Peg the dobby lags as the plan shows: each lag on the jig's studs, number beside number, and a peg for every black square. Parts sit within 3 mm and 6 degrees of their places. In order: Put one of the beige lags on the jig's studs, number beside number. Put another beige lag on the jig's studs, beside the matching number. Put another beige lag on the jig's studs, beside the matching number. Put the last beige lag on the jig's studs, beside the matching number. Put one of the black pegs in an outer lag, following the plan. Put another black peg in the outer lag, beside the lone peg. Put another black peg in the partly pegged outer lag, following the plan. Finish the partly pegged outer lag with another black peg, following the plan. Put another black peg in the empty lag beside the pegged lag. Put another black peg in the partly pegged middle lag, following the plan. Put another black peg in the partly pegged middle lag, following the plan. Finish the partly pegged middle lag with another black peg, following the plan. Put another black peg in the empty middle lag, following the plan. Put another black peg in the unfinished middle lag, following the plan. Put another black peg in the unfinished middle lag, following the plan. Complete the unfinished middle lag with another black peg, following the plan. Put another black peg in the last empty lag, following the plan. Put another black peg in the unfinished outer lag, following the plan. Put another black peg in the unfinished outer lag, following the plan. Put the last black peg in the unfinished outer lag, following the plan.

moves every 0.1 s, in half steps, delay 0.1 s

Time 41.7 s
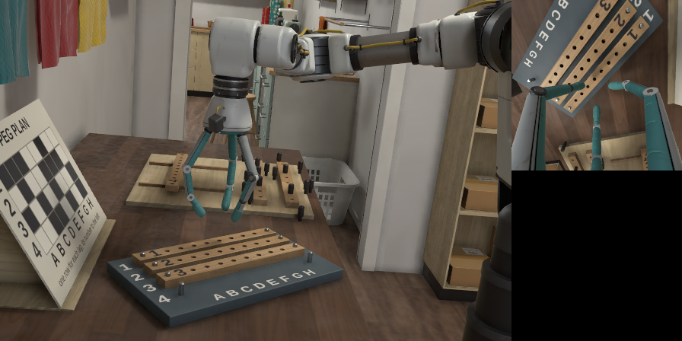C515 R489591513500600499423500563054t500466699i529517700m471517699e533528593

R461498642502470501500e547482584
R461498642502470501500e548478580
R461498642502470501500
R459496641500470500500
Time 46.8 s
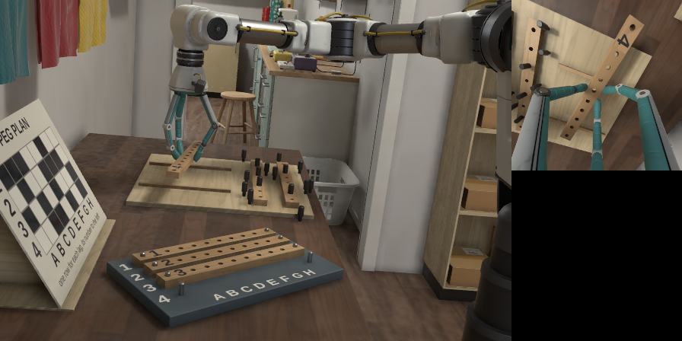C515 R467590585500600501401500516028t500473699i514510698m485510698e552520621

R549496355498530499500e481514479
R550496354500528500500e475514474
R549496353500528500500e472514468
R550498354498528499500e466516460
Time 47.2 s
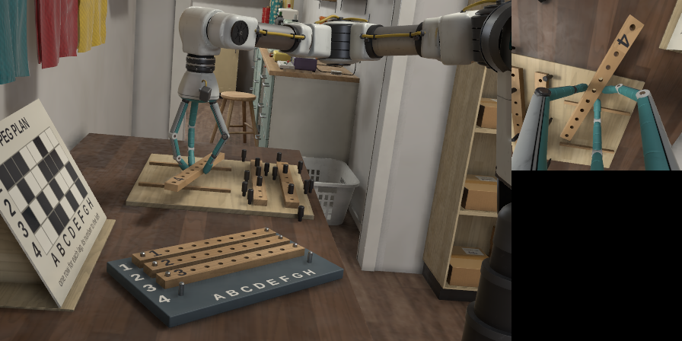C515 R475590563500600501405499531028t500473699i514510698m485510698e548522617

R549498353498530499500e464516456
R550498354498530499500e460516451
R550498354500530500500
R550496354500530500500
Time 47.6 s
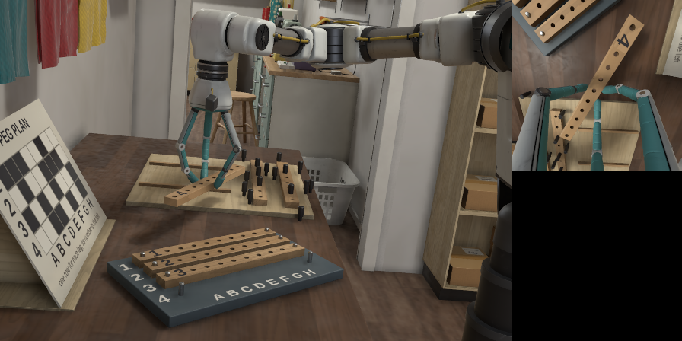C515 R482590541500600500411500546028t500473699i514510698m485510698e542524610

R549496355500530500500
R549496355498528499500
R549498355497528500500
R549498353497528500500e454514412
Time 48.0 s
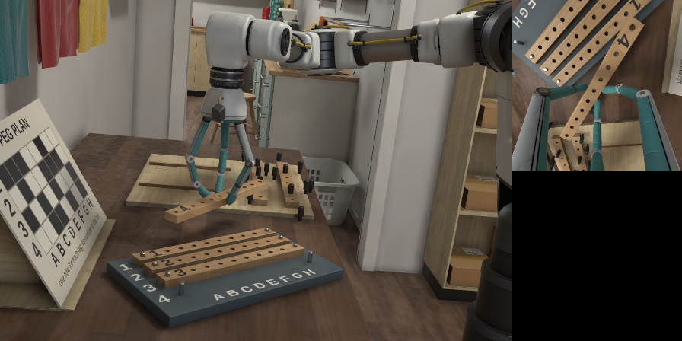C515 R490590519500600500419500559028t500473699i514510698m485510698e535527597

R549498353499530502500e455510404
R550496354500530500500
R549498355500530500500
R547500361500528500500
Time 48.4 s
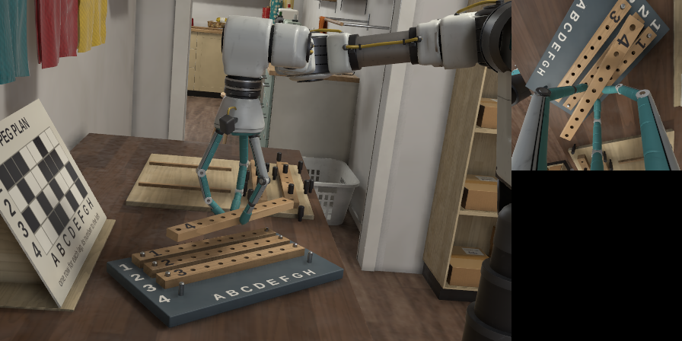C515 R497590496500600500430500571028t500473699i514510698m485510698e528529582

R543508372500524500500
R534518401499518502500
R526528433
R515532463
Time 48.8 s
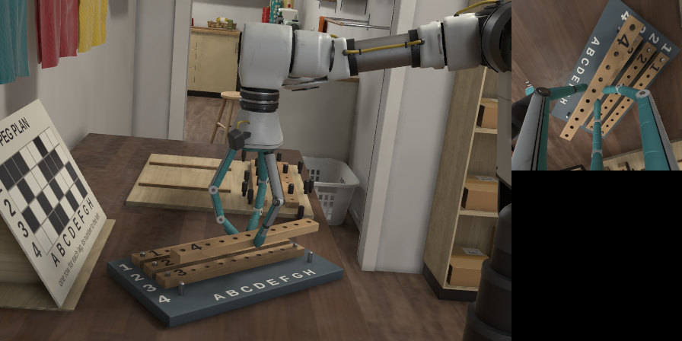C515 R503592479500600500438500579028t500473700i514510698m485510698e525532568

R507528482
R504518493
R503512497
hold
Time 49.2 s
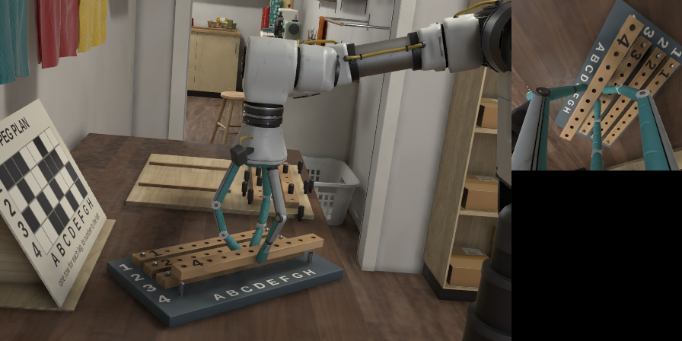C515 R504596477500600499439500579028t500473700i514510698m485510698e526534566

hold
hold
hold
R500504500
R500510503
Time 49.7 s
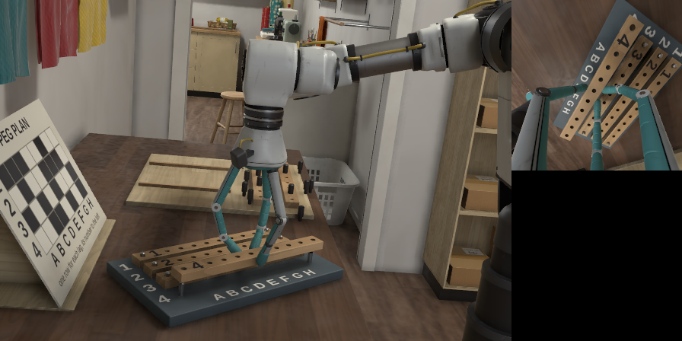C515 R504597477500600499439500579028t500473700i514510698m485510698e526534566

R499516504
R500520503
R501520498
R503520497t500507498i501496500m499496500
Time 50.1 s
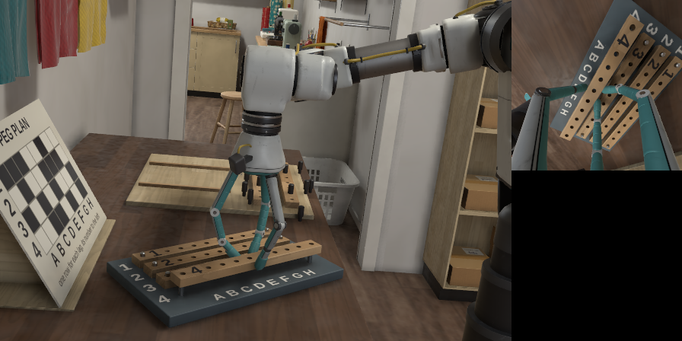C515 R504600478500600499439500579028t500473700i514510698m485510698e526536567

R503514497t500503499i500499500m500499500
R503508497t500499500i501500500m499500500
Rt500499500i501501500m499501500
Rt500498500i502501500m498501500
